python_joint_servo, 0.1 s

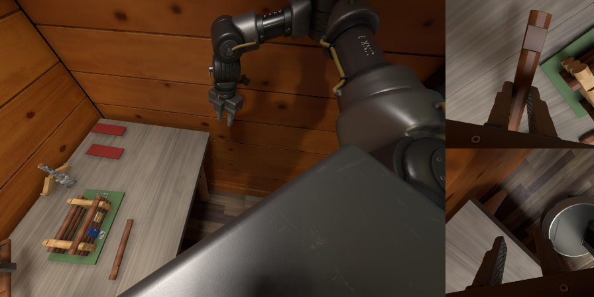R joints 104 40 -114 106 -72 6 45, 509 -298 1006, 0 0 -100, -94 -34 0, 36. L joints 91 64 -115 106 -67 -6 -47, 432 459 909, 0 0 -100, 4 -100 0, 20. Torso joints 813. Base. Camera 111 -38 1498, 49 -31 -82, -53 -85 0
right.servo_j([1.811, 0.690, -1.997, 1.848, -1.260, 0.107, 0.793])
right.gripper.move(0.036)
left.servo_j([1.594, 1.116, -2.008, 1.852, -1.166, -0.105, -0.821])
left.gripper.move(0.020)
torso.move(0.813)
base.move(0.000, 0.000, 0.000)

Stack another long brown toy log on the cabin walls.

right.servo_j([1.808, 0.690, -1.998, 1.847, -1.257, 0.104, 0.792])
left.servo_j([1.587, 0.993, -1.991, 1.841, -1.167, -0.101, -0.923])
left.gripper.move(0.013)
torso.move(0.815)
